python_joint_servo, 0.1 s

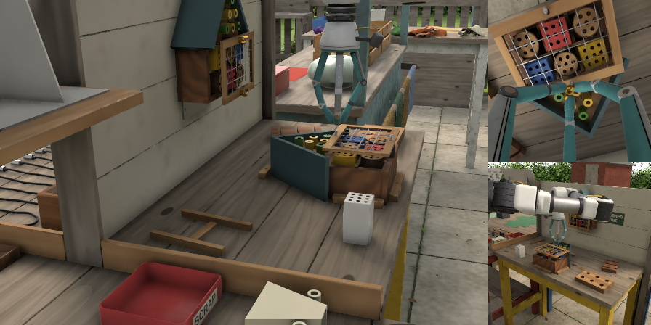R joints 70 70 -68 111 -96 95 -155, 431 -303 997, 0 0 -100, 96 26 0, 9, tips 0 -11 199, 10 6 199, -9 5 198. Torso joints 421. Base. Camera 738 821 1310, -9 -94 -34, -99 10 -2
arm.servo_j([1.224, 1.216, -1.194, 1.941, -1.674, 1.651, -2.709])
arm.gripper.move(0.009)
arm.move_thumb(0.000, -0.011, 0.199)
arm.move_index(0.010, 0.006, 0.199)
arm.move_middle(-0.009, 0.005, 0.198)
torso.move(0.421)
base.move(0.000, 0.000, 0.000)

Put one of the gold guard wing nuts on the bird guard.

arm.servo_j([1.216, 1.206, -1.200, 1.937, -1.684, 1.641, -2.773])
arm.gripper.move(0.000)
arm.move_thumb(0.000, 0.000, 0.195)
arm.move_index(0.001, -0.005, 0.194)
arm.move_middle(-0.001, -0.003, 0.195)
